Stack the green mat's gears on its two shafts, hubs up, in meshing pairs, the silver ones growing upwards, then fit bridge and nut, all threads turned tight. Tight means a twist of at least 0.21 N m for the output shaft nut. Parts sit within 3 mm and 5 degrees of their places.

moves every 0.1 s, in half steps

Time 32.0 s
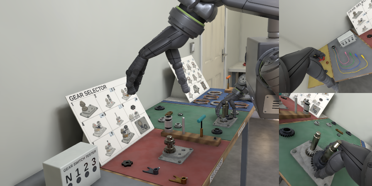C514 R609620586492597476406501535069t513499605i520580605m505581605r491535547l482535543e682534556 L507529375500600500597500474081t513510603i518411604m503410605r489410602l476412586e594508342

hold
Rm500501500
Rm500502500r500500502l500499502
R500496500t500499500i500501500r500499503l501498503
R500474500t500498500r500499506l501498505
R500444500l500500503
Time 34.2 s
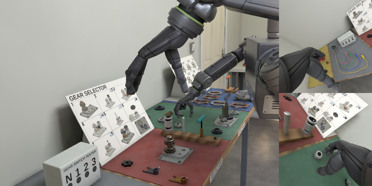C514 R549614574500600495401500512048t513509605i520569605m505570605r491534556l483533550e639534590 L506529375500600500597500474081t513510603i518411604m503410605r489410602l476412586e594508342

R432550483512490501500
R463530490509494501500
hold
hold
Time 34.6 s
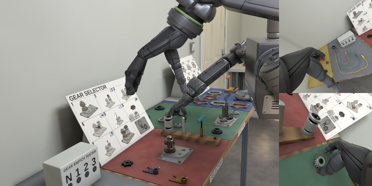C514 R543619572500600500400500509048t513509605i520569605m505570605r491534556l483533550e629540592 L506529375500600500597500474081t513510603i518411604m503410605r489410602l476412586e594508342

hold
hold
R500512500t500501500i500498500m500498500
R502524501t500502500i500499500m500499500
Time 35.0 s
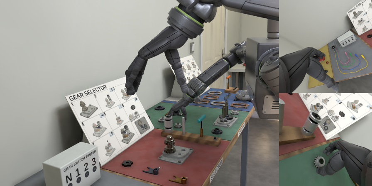C514 R543620572500600500400500509047t513509605i520569605m505569605r491534555l483533550e628540592 L506529375500600500597500474081t513510603i518411604m503410605r489410602l476412586e594508342

R503530499t500508499i500496500m500496500r500500499l500500499
R503530499t500504500i500496500m500496500r501500500l500499500
R503520499t500507500i500491500m500491500r501500500
R500512500t500504500i500494500m500494500r500500501l500500501
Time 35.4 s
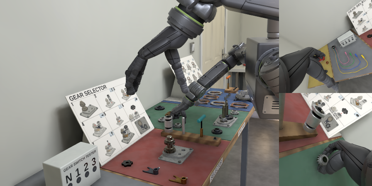C514 R543625572500600500400500509035t513515605i520562606m505563605r492533555l482532550e627541592 L506529375500600500597500474081t513510603i518411604m503410605r489410602l476412586e594508342

Rt500506499i500498499m500499499r499500499l500501500
Rt501512498i499498499m500498499r499500498l500500498
R503502499t502517496i499495499m500495498l501500498
Ri499494499m500494498r500500497l501500498
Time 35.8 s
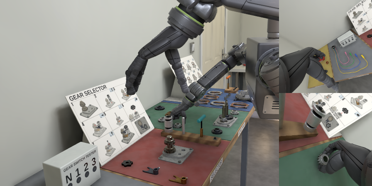C514 R543625572500600500400500509032t513518604i520563605m505563605r491533553l483533548e626542592 L506529375500600500597500474081t513510603i518411604m503410605r489410602l476412586e594508342

Rt502517496i499490498m500491498l501500498
Rr500500498
Rr500500498l500500498
Rr500500498l500500498
hold
Rt501517496r500500498l500501498e504506498
Le502496501
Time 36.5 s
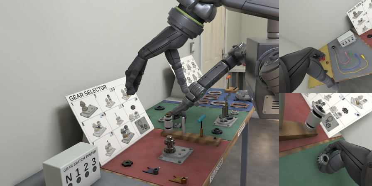C514 R543625572500600500400500509031t513518604i520562605m505562605r492533550l482533545e626542592 L506529375500600500597500474081t513510603i518411604m503410605r489410602l476412586e594509342

Re505508496
Rr500501499l500501499e508512496
Re512524493
hold
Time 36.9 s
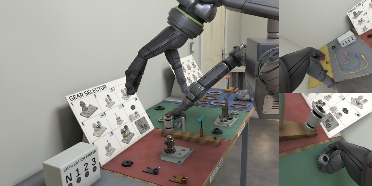C514 R543625572500600500400500508031t512518604i520562605m505562605r492534548l482534543e627544592 L506529375500600500597500474081t513510603i518411604m503410605r489410602l476412586e595508342

R502500501500500500500e516524494
Rt502517496r500501499e516524494
Re517528492
Re521534490
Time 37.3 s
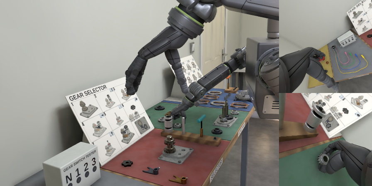C514 R543625572500600500400500508031t513518604i520562605m505562605r492535547l482535543e630547591 L506529375500600500597500474081t513510603i518411604m503410605r489410602l476412586e595508342

Re524544485
Re531558480
Re536572471
Re536572468
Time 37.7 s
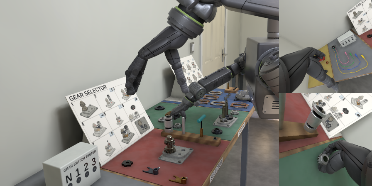C514 R543625572500600500400500508031t513518604i520562605m505562605r492535547l482535543e634555588 L506529375500600500597500474081t513510603i518411604m503410605r489410602l476412586e595508342

hold
hold
hold
hold
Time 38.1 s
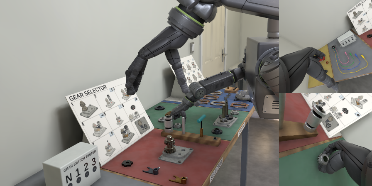C514 R543625572500600500400500508031t513518604i520562605m505562605r492535547l482535543e637561585 L506529375500600500597500474081t513510603i518411604m503410605r489410602l476412586e595508342

hold
R519480503500498500500
R538460504500496500500e527436513
R562442501500494500500e565454493
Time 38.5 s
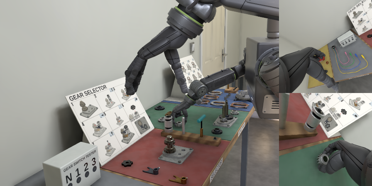C514 R546622573500600500400500508031t513518604i520562605m505562605r492535547l482535543e638557586 L506529375500600500597500474081t513510603i518411604m503410605r489410602l476412586e595508342

R582436500500492500500e602498460
R604434502500492500500e632538422
R623436510502492501500e646558390
R634438512503492499500e638568369
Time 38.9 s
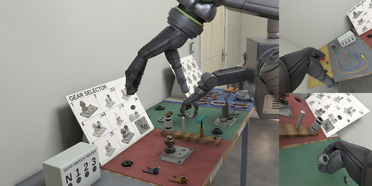C514 R561612573499600500400499503031t513518604i520562605m505562605r492535547l482535543e655559577 L506529375500600500597500474081t513510603i518411604m503410605r489410602l476412586e594508342

R636440512503492499500e620570357
R636442509501490498500e596568353
R634444508500490500500e575558355
R635444506498490499500e565530370
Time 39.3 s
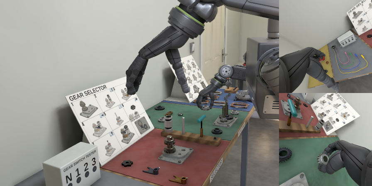C514 R581603575499600500400499499031t513518604i520562605m505562605r492535547l482535543e673570555 L507529375500600500597500474081t513510603i518411604m503410605r489410602l476412586e594508342

R634446505498490499500
R618464504498490499500
R596488504
R564506502
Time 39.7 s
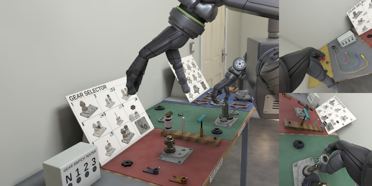C514 R599598575499600500400499494031t513518604i520562605m505562605r492535547l482535543e681569539 L507529375500600500597500474081t513510603i518411604m503410605r489410602l476412586e594508342

hold
R513506502501498498500
hold
hold
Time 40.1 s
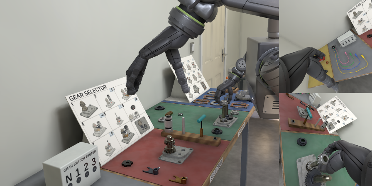C514 R602599575499600500400499493031t513518604i520562605m505562605r492535547l482535543e682569535 L507529375500600500597500474081t513510603i518411604m503410605r489410602l476412586e594508342

hold
R502512501497500501500
R502524501
R502536501
R502544501t500517496r500501499
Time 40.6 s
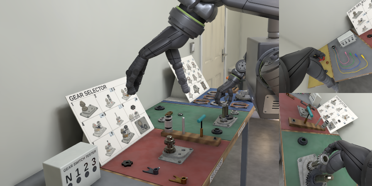C514 R602602575499600499400499493031t513518604i520562605m505562605r492535547l482535543e682570535 L507529375500600500597500474081t513510603i518411604m503410605r489410602l476412586e594508342

R501560503
R500576500
R500574500
R500560500t501513497i499493499m500494498
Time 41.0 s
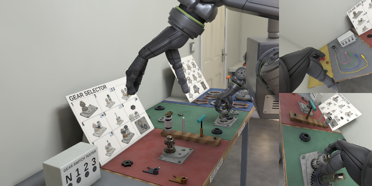C514 R602612575499600499400499493031t512518604i520562605m505562605r492536547l482535543e681573532 L507529375500600500597500474081t513510603i518411604m503410605r489410602l476412586e594508342

R500536500t500504500i500498500m500498500
Rt500499500i500501500m500501500
Rt500499500i500501500m500501500
Rt500499500i500502500m500502500
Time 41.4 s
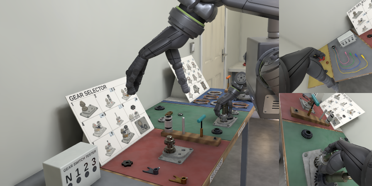C514 R602616575499600499400499493035t512516604i520563605m505564605r492536547l482535543e680575531 L507529375500600500597500474081t513510603i518411604m503410605r489410602l476412586e594508342

Rt500498500i500502500m500502500
Rt500497500i500503500m500503500
hold
Rt501498500i500501500m500501500r500500503l500499503
R501496503t501497500i500501500m500501500r500499503
R501472503t501492500i500507500m500507500r500498506l501498503
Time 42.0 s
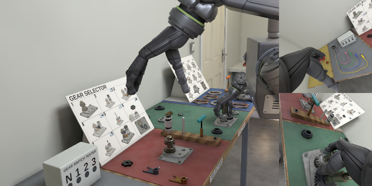C514 R602616575499600499400499493042t513513604i520567605m505567605r492535549l482534545e680575531 L507529375500600500597500474081t513510603i518411604m503410605r489410602l476412586e594508342

R499444502t500487500i500513500m500512500r500499503l501499504
R497406505t500487500i500513500m500513500
R489386512500502500500t500491500r500500502
R470400530500514500500l500500501
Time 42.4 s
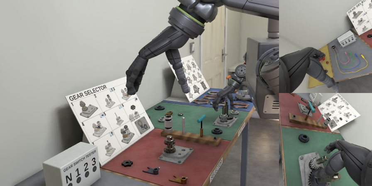C514 R602607576499600499400499494067t513500605i520580605m505579605r492534552l482533549e682571535 L507529375500600500597500474081t513510603i518411604m503410605r489410602l476412586e594508342

R446432553498528499500l500500501
R422472578500540500500r500500502
R406502594500546500500
R397520604500550500500
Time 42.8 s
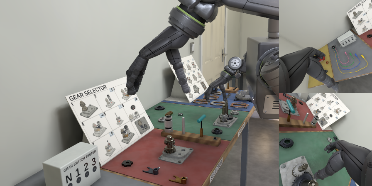C514 R592597586500600499401500511072t513497605i520581605m505581605r492534555l482533550e676570548 L507529375500600500597500474081t513510603i518411604m503410605r489410602l476412586e595508342

R394526607502552501500
R393528609502552501500
R394530607502554501500
R394530607503554499500
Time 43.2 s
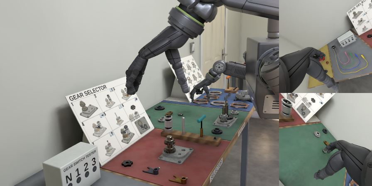C514 R576602602500600498407500537072t513497605i520581605m505581605r492534555l482533550e664571564 L507529375500600500597500474081t513510603i518411604m503410605r489410602l476412586e595508342

R393532606503554499500e399480589
R392530608504552501500
R393530609504552501500
R393530609504552501500
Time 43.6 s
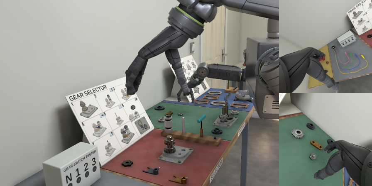C514 R559607618500600498421501561072t513497605i520581605m505581605r492534555l482533550e647568578 L506529375500600500597500474081t513510603i518411604m503410605r489410602l476412586e595508342

R398530610504554501500
R400528614504552501500
R402528615504550501500
R398528612504546501500
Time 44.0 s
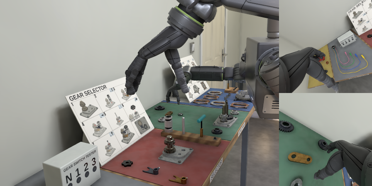C514 R545611633500600498438501579072t513497605i520581605m505581605r492534555l482533550e626566585 L506529375500600500597500474081t513510603i518411604m503410605r489410602l476412586e595508342

R397532604504544501500
R407534585503540499500
R426536561503538499500
R451526534503528499500
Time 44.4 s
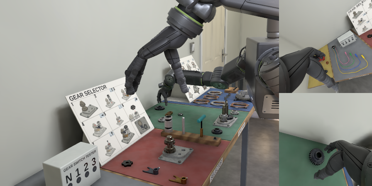C514 R530617651499600499461501592072t513497605i520581605m505582605r492534555l482533550e597569582 L506529375500600500597500474081t513510603i518411604m503410605r489410602l476412586e595508342

hold
hold
hold
hold
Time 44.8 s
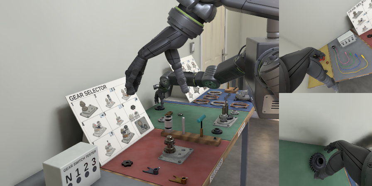C514 R526619653499600500468500595072t513497605i520581605m505582605r492534555l482533550e589567580 L506529375500600500597500474081t513510603i518411604m503410605r489410602l476412586e595508342

hold
R499514497501498498500t500502500i500497500m500497500
R498526496t500504500i499498500m500498500
R498532496t500511501i499494501m500494500r500500498l500500499
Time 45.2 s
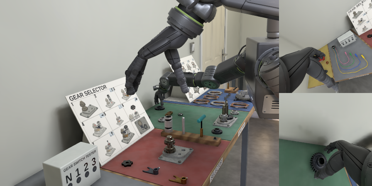C514 R526621653500600500467500594068t513499605i520579605m505580605r492534555l482533550e588567579 L506529375500600500597500474081t513510603i518411604m503410605r489410602l476412586e595508342

R499528497t500503500i500497500m500496500r499500500l500500501
R501518498t500506500i500492500m500492500
R503512499t500496499i500491499m500495500r500500501l500500501
Rt500503500i500499500m500498500
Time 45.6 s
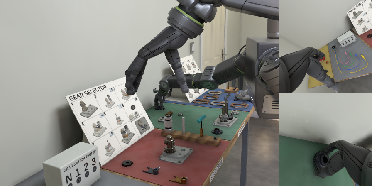C514 R526624653500600500467500594059t512502605i520574605m505575605r491534555l482533550e586567578 L506529375500600500597500474081t513510603i518411604m503410605r489410602l476412586e595508342

Rt501513500i500498500m500495499r500500498l500500498
Rt502524499i499495501m500493499l501500498
Rt502524498i499492500m500491499r500500497
R501500498t502524497i499488499m500488498l501501498
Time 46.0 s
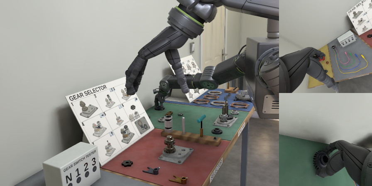C514 R526625653500600500467500594056t512505605i520574606m505574605r492534553l482533549e586568578 L506529375500600500597500474081t513510603i518411604m503410605r489410602l476412586e595508342

Rr500500498l501500498
Rr500500498l500500498
R506496499r500500498l500500498
R521480487500494500500
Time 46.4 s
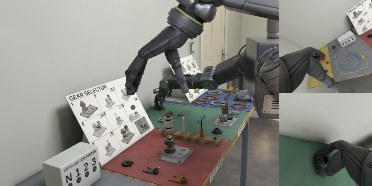C514 R526625653500600500467500594056t513505605i520574605m505574605r492534550l482533546e586568578 L506529375500600500597500474081t513510603i518411604m503410605r489410602l476412586e595508342

R541460472500486500500r500500498l500500498
R569444447500478500500
R595438426500474500500
R611438410500470500500r500501498l500501499
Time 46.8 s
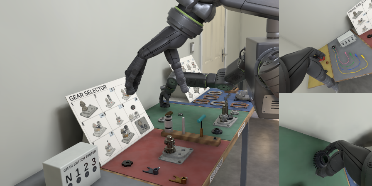C514 R536618646500600501458499591056t513505605i520574605m505574605r492534549l482533544e606572582 L506529375500600500597500474081t513510603i518411604m503410605r489410602l476412586e595508342

R617444400498468499500
R613448393497466501500e678448504
R611452391496464499500e660474477
R612452394498464499500
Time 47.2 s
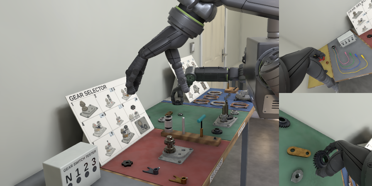C514 R553611630499600500443499582056t513505605i520574605m505574605r492535547l482534544e635565584 L506529375500600500597500474081t513510603i518411604m503410605r489410602l476412586e595508342

R619450401498466499500t500523498r499501499l500501499
R626450406501466498500
R627450407501468498500
R627452407501466498500
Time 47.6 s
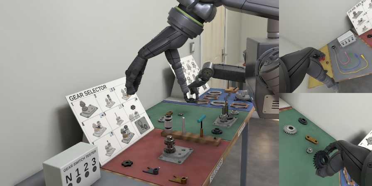C514 R571604615499600500429499570056t512505605i520573605m505573605r491535547l481535543e655570572 L506529375500600500597500474081t513510603i518411604m503410605r489410602l476412586e594508342

R626452406501466498500
R624454405500466500500e608492389
R624454405500466500500
R624456405498466499500
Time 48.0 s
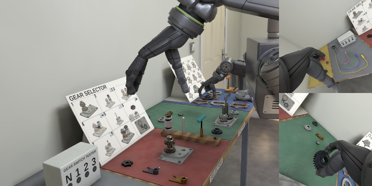C514 R590598600499600501417499556056t512505605i520573605m505573605r491535547l481535543e672570555 L507529375500600500597500474081t513510603i518411604m503410605r489410602l476412586e594508342

R620458407499468497500e577490366
R606478417499470497500e552510369
R587498431500476500500
R557510454498482499500
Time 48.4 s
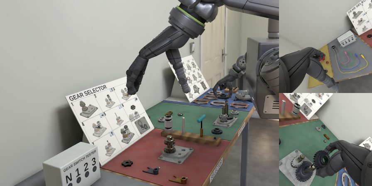C514 R606595588499600501410499543056t512505605i520573605m505573605r491535547l481535543e682570535 L507529375500600500597500474081t513510603i518411604m503410605r489410602l476412586e594508342

R531508475
hold
R504502498
hold
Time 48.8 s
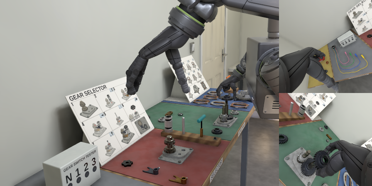C514 R609595586500600500408500540056t512505605i520573605m505573605r491535547l481535543e683571530 L507529375500600500597500474081t513510603i518411604m503410605r489410602l476412586e594508342

hold
R498514499501502498500
R497528501504502498500
R496540499
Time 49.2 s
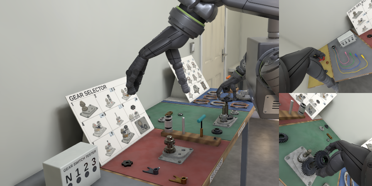C514 R608598586501600501409500541056t512505605i520573605m505573605r491535547l481535543e683571529 L507529375500600500597500474081t513510603i518411604m503410605r489410602l476412586e594508342

R497548501t502523497i499489500r500501500
R498560499
R500568500e481538471
R500570500e480540469
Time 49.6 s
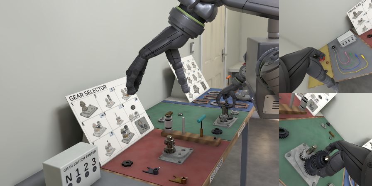C514 R608607586501600502409500541056t512505605i519574605m505574605r491536547l481535543e681575526 L507529375500600500597500474081t513510603i518411604m503410605r489410602l476412586e594508342

R500566500
R500554500
R500540500t501517499i500491500m500491499
R500524500t500506500i500497500m500497500
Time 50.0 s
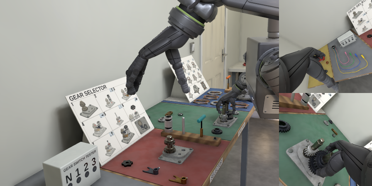C514 R608616586501600502409500541056t513505605i520574605m505574605r491536547l481535543e679579523 L507529375500600500597500474081t513510603i518411604m503410605r489410602l476412586e594508342

Rt500499500i500501500m500501500
R500502500t500499500i500501500m500501500
Rt500499500i500502500m500502500
Rt500498500i500502500m500502500
Rt500497500i500504500m500504500
Rt500497500i500502500m500503500
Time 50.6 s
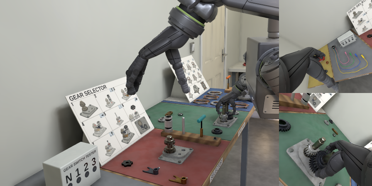C514 R608616586501600502409500541063t512501604i520577605m505577605r491536547l481535543e678580522 L507529375500600500597500474081t513510603i518411604m503410605r489410602l476412586e595508342

Rm500501500r500500501l500500501
R500496500r500498505l501498504
R501474503r500499504l500499503
R503448507t500501500r500499506l501499505
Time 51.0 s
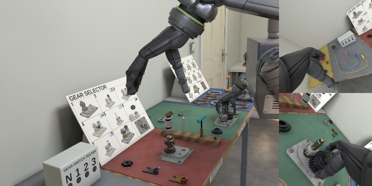C514 R608615586501600502409500541067t512499604i520578605m505578605r491535551l482534546e679579522 L507529375500600500597500474081t513510603i518411604m503410605r489410602l476412586e594508342

R516422523r500499504
R534414542t500503500i500497500m501497500r500499504l501499504
R554448567499500502500t500501500i500499500m501499500
R569496584t501507500i500496500m500496500l500500501
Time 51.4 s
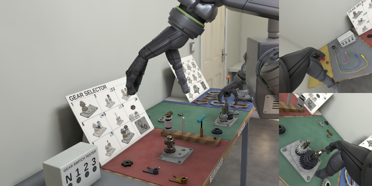C514 R614604592501600502409500541063t512501604i520577605m506577605r491534555l482533550e681574528 L507529375500600500597500474081t513510603i518411604m503410605r489410602l476412586e594508342

R576542594497500501500t500502500i500498500m500498500
R576570594t500505500i500497500m500497500
R567582583499500502500t500513499i500493500m500493499r500500498l500500498
R555582568t500501500i500499500m500499500r501500500l501500500
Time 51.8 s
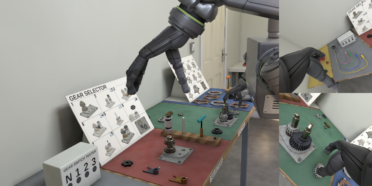C514 R625614606499600500409499541047t513511604i520571605m505571605r491534554l482533549e680574532 L507529375500600500597500474081t513510603i518411604m503410605r489410602l476412586e594508342

R536562543500500500500t500497500r500500501
R519536525r500500501l500500501
hold
hold
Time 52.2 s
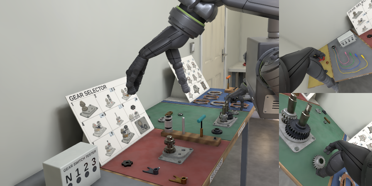C514 R628619610499600500409499541055t512505604i520573605m505573605r492534555l482533550e678576535 L507529375500600500597500474081t513510603i518411604m503410605r489410602l476412586e594508342

hold
hold
R500514500t500503500i500499500m500499500
R498526499t501510500i500495500m500495500r500500499l500500499
R498532499t500503500i500499500m500499500r499500500l501500500
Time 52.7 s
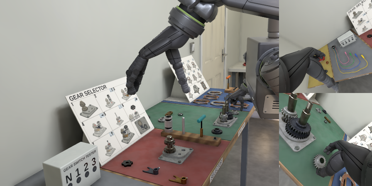C514 R628621610500600500409500541051t513508605i520572605m505572605r492534555l482533550e678577535 L507529375500600500597500474081t513510603i518411604m503410605r489410602l476412586e594508342

R498528499t500509500i500495500m500495500r500500499l501500499
R500520500t500501500i500498500m500498500r500500501l500500501
R500512500t500504500i500492500m500492500
Rt500498500i500495500m500499500
